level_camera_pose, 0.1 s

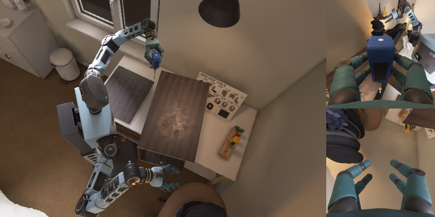R 136 1028 99, 87 50 -2, 3 0 100, 40, tips 18 -28 131, 19 28 131, -19 29 131, -19 -28 131. L 40 1013 749, 23 27 -94, -97 1 -23, 34, tips 18 25 130, 19 -25 130, -19 -25 130, -19 25 130. Base. Camera 2448, 7 91 40, 100 -8 0
R534757275587550498503500600040t500500500i500500500m500500500r500500500 L510753437523527406403501477034t500500500i500500500m500500500r500500500 B500500500

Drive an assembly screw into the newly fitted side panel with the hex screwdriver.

R534757275587550498503500600041t500499500 L508752419517526405402500482020t500463483i501553456m501553454r501447459
